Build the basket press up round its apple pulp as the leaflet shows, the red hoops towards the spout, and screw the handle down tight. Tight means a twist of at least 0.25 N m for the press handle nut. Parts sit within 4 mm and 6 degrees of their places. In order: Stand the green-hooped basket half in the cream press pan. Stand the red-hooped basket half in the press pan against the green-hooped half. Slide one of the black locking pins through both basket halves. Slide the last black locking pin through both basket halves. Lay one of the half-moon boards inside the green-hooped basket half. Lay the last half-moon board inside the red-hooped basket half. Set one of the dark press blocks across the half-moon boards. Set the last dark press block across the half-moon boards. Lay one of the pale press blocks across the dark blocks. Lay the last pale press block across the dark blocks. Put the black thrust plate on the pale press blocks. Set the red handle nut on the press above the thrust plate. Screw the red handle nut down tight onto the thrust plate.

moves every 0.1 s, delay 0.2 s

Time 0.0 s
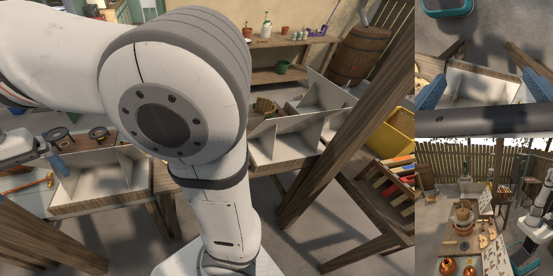C544 R405586303500600500416500445110e496516285 E467544

hold
R501500508
R502500520500502501500
R505500537499503502500
R508500551499504504500
R512500560500505504500
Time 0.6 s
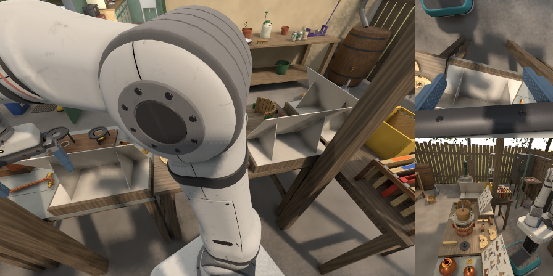C544 R406586311499600499415499447110e496516286 E467544

R515500564500506504500
R519500564501506504500
R522500564502506504500
R526499563502505504500
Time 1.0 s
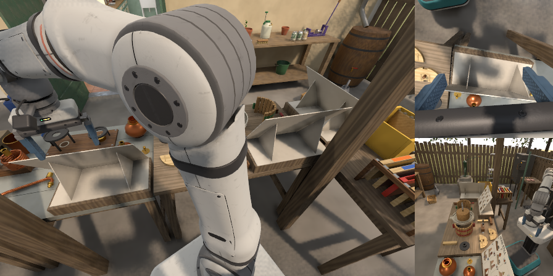C544 R411586333494600498412493453110e496516290 E467544

R530499561502505504500
R533500560503505504500
R537500558504506503500
R540499555504506503500
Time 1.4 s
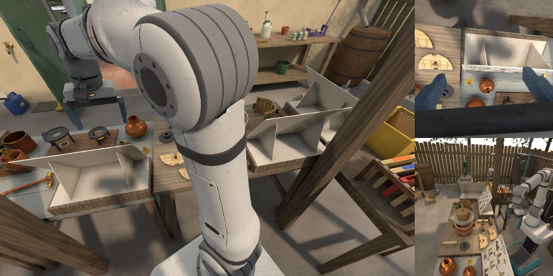C544 R424586362486599501409488460110e498517296 E467544

R542499553504505503500
R546499551504505502500
R548500549504506501500
R551500546505506501500
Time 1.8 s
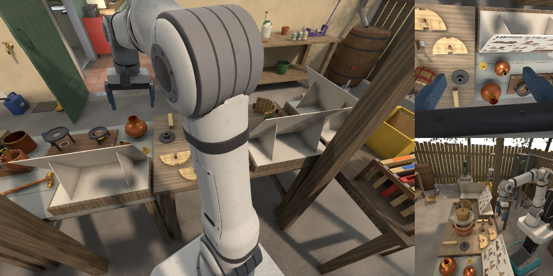C544 R441586385482598507407486467110e500517302 E467544

R553499543505505501500
R556499540505505501500
R558500538505505501500
R560500534505506500500
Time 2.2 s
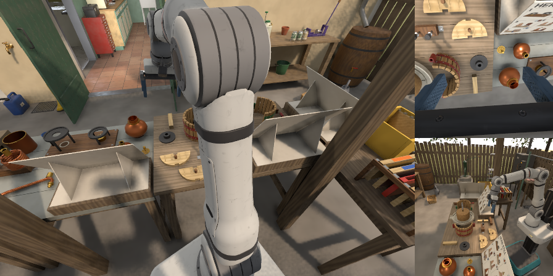C544 R463586403481597514405485473110e504518307 E467544

R561499530505506500500
R562499527505505499500
R564500525505505499500
R566500522505506499500
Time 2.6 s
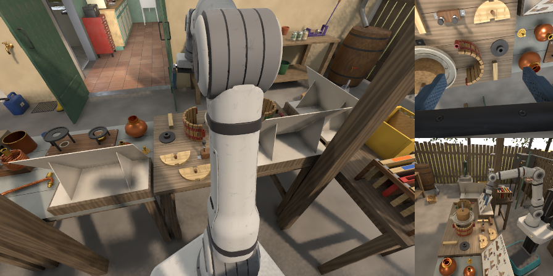C544 R488586417481596522403486480110e510519312 E467544

R567500518505506499500
R567500514505505498500
R568499511505505497500
R568499507504506497500
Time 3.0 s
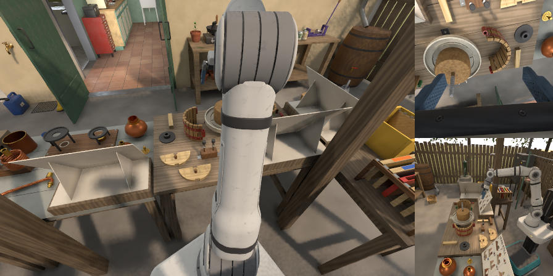C544 R515586425484594529402488486110e516520315 E467544

R568500504504506497500
R568500501504505497500
R569500498504505497500
R569500494504506496500
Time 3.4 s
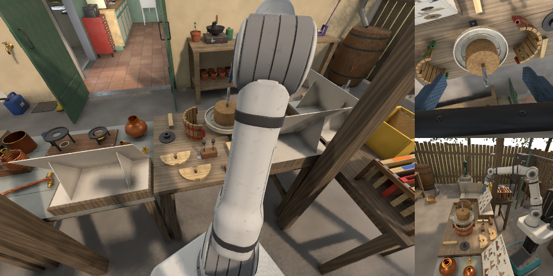C544 R544586427490593536401492493110e524521317 E467544

R568500491504506496500
R564499488503505496500
R560500487503505496500
R549500488502504497500
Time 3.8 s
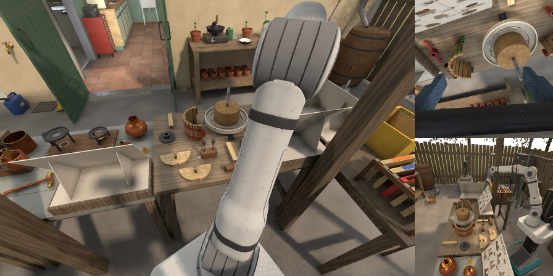C544 R569586424496591541400496500110e530522317 E467544

R535500490501503497500
R519500494501502498500
R507500497
hold
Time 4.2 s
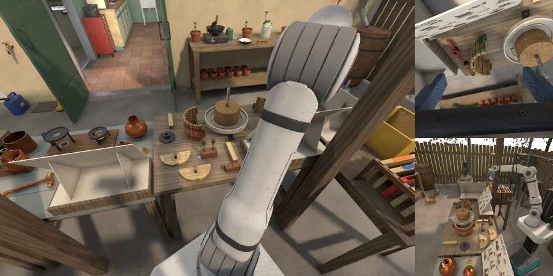C544 R588586420502590544400500505110e536523316 E467544

hold
hold
R500497501
R500490500e500491501
R500482500e500482500
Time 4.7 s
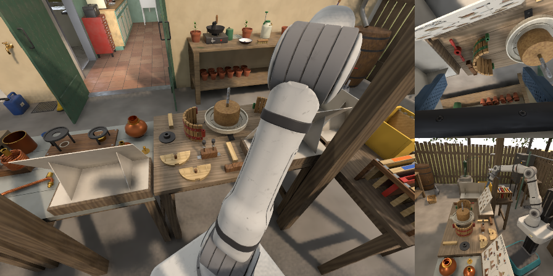C544 R588586420502590544400500505110e536523316 E467544

R500476500e500477500
R500476500e500478500
R500479500e500478500
R500485500e500481500
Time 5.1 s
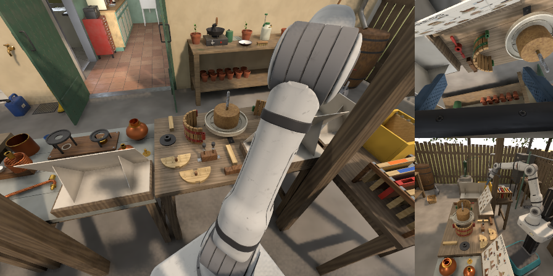C544 R588585420502590544400500505110e536523316 E467544

R500494500
hold
hold
hold
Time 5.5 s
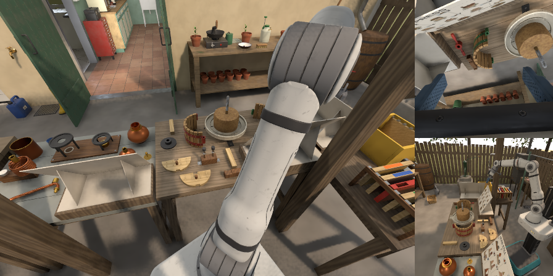C544 R588586420502590544400500505110e536523316 E467544

hold
R488500505500501501500
R473500511500502503500
R456500517500503504500
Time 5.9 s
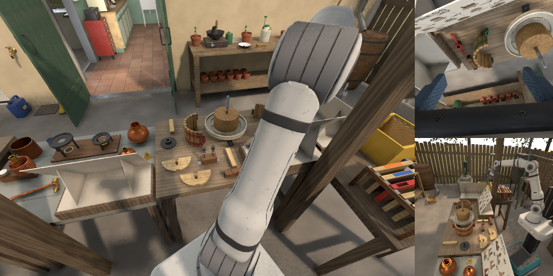C544 R587586420502590544400499506110e535523316 E467544

R445501519499504506500
R437502519499504507500
R434501517499504507500
R432500514499504507500
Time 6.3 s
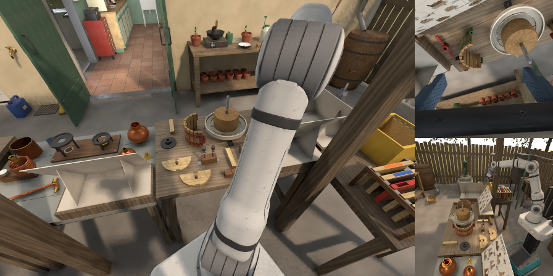C544 R565587428498590543401492511110e529523317 E467544

R432501511499505507500
R431502508499505507500
R431501505499504507500
R431501501498504507500
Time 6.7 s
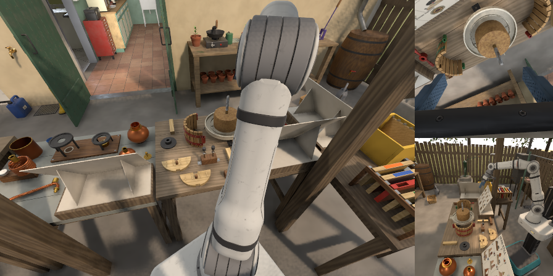C544 R537587432492591542403483518110e521521317 E467544

R431501498498505507500
R431501495498505507500
R431501492498504507500
R432501488497504507500
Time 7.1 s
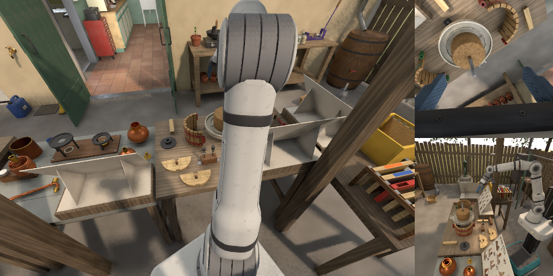C544 R508588432487591540407475526110e514520316 E467544

R432501485497504507500
R433501481497505507500
R434502477497505507500
R436502474497504507500
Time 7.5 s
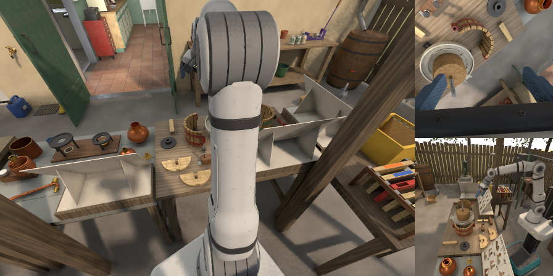C544 R479588425481591537411468533110e507520313 E467544

R437502472496504507500
R439501469496504507500
R440501465496505506500
R442501461495505506500
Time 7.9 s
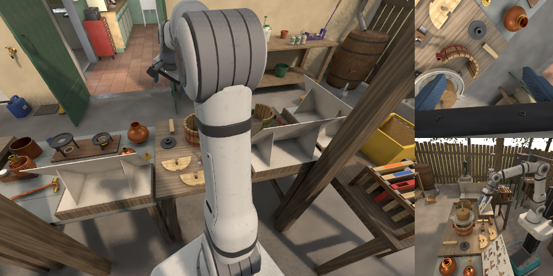C544 R456589415476591535416463540110e503519309 E467544

R443501459495504506500
R446502457495504506500
R449502454495504506500
R451501451494505506500
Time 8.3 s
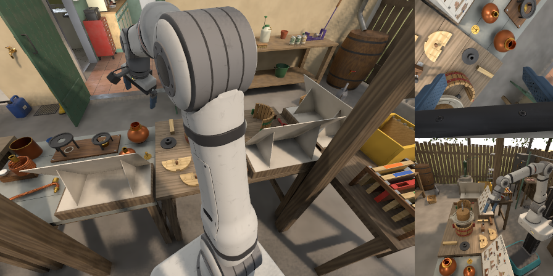C544 R429590396471591530423459549110e498518303 E467544

R453502449494505506500
R456502447494504506500
R459502444494504505500
R463501441493504505500
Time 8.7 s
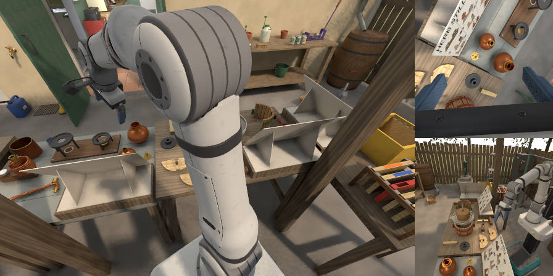C544 R410591375466590525431457558110e496517297 E467544

R465502440493504505500
R468502438493504505500
R471502437493505504500
R475502435492505504500
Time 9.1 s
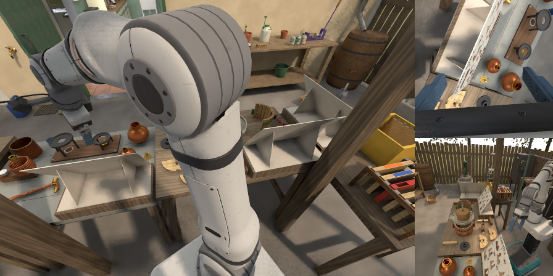C544 R395592350461590520437459566110e495516292 E467544

R479502434492504504500
R483502433492504504500
R486502432491504503500
R490502435491504503500
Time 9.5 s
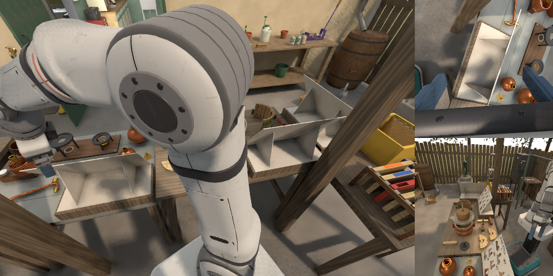C544 R386593322458590513445463575110e496516286 E467544

R494502441492504502500
R497501455494503501500
R498500469496501501500
R499501485
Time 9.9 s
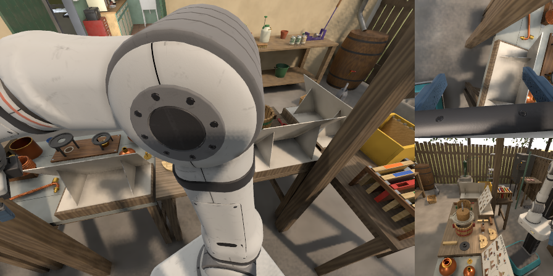C544 R383593300456590507450469581110e498515284 E467544

hold
R501500500499500500500
hold
hold
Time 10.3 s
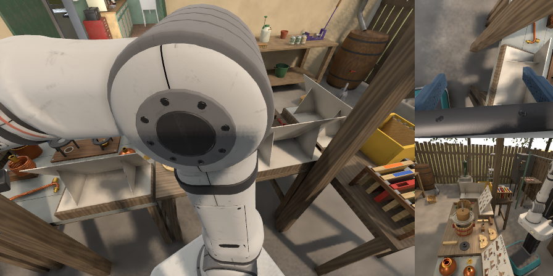C544 R383594294456590505450471582110e498515282 E467544

hold
B500500497
B500500491
B500500483
B500500473
R500500501 B500500463
